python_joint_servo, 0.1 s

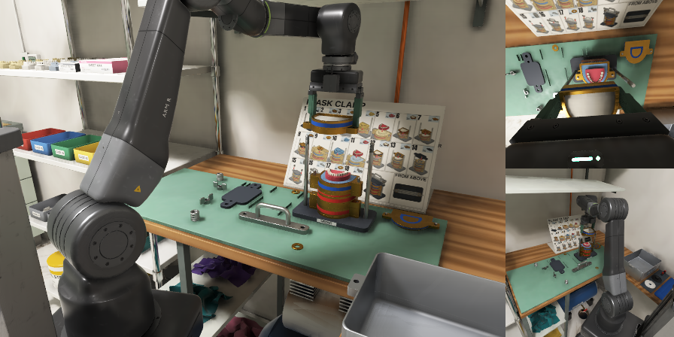R joints 33 35 57 0 88 -15, 495 -365 257, 0 1 -100, -32 -95 -1, 96. Torso joints 482. Base. Camera -401 -358 448, 92 20 -33, 20 -98 -2
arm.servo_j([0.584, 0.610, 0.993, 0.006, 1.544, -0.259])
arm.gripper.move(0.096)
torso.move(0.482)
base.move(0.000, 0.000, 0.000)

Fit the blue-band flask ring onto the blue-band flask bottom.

arm.servo_j([0.599, 0.670, 0.985, 0.002, 1.491, -0.273])
arm.gripper.move(0.086)
